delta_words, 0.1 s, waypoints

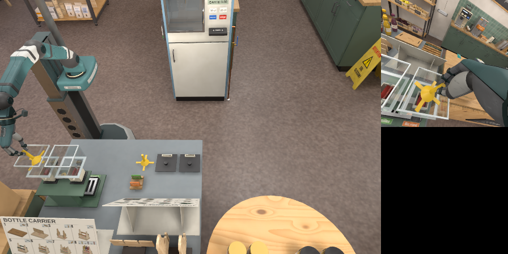R -808 911 659, 24 97 -1, -32 7 -94, 6, tips 15 38 125, 24 59 125, 6 58 126. Base. Camera 2067, -4 76 64, 100 5 0

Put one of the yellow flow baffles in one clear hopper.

R right 10 down 22 tipnear 2 ccw 11 tipleft 7 close 6t500508498i499496499m500496498 B499500500
